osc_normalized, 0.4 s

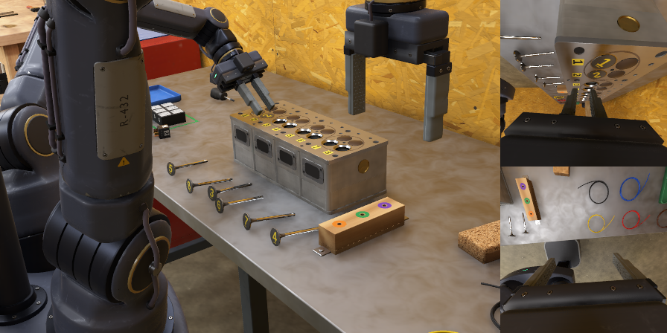R 376 -320 1171, 0 0 -100, 0 -100 0, 110. L 576 262 995, 11 -73 -67, 99 5 11, 23. Camera -115 -812 1416, 47 78 -40, 84 -54 -7

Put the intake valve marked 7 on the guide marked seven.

[0.000, 0.000, 0.000, 0.000, 0.000, 0.000, -1.00, -0.271, -0.288, -0.008, 0.408, -0.378, -0.507, 0.23]
